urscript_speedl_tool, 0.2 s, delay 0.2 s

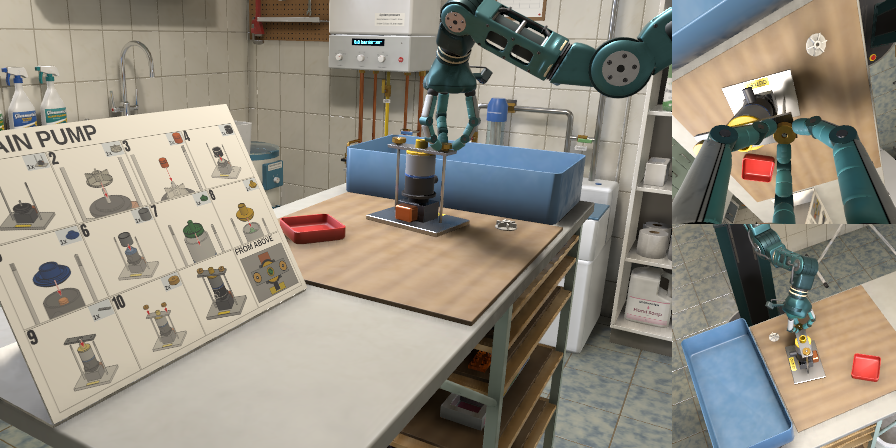R 210 195 1196, 0 100 -1, 6 -1 -100, 23, tips 0 -19 152, 18 10 152, -18 10 152. Base. Camera 371, 1 29 96, 100 -2 0

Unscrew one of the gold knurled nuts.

speedl(in_tool([-0.001, -0.001, -0.003, 0.02, 0.00, -1.46]), a=5)
rq_move(242)
set_thumb([0.000, -0.024, 0.010])
set_index([0.030, 0.016, 0.017])
set_middle([-0.033, 0.018, 0.018])
set_base([0.000, 0.000, 0.00])
